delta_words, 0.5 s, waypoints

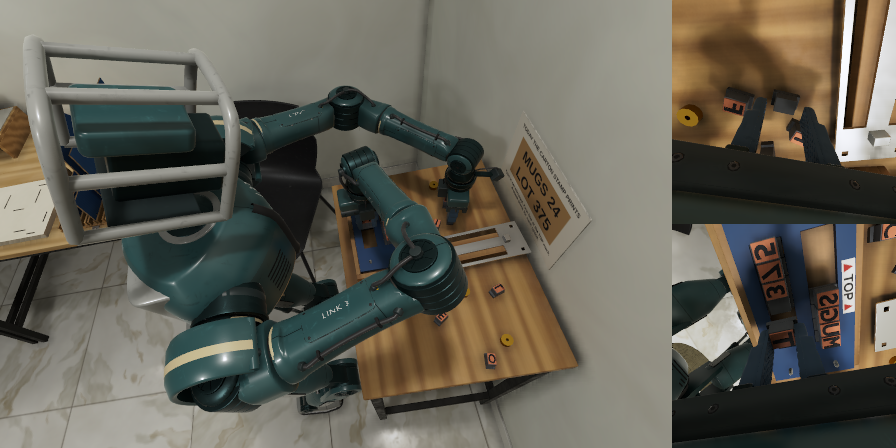R -26 735 468, 0 100 0, 99 0 13, 23. L 197 812 534, 0 100 0, -17 0 -98, 37. Base. Camera 856, -12 84 54, 99 14 0

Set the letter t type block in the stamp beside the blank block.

R down 6 near 2 cw 1 close 9 L right 0 B500500500
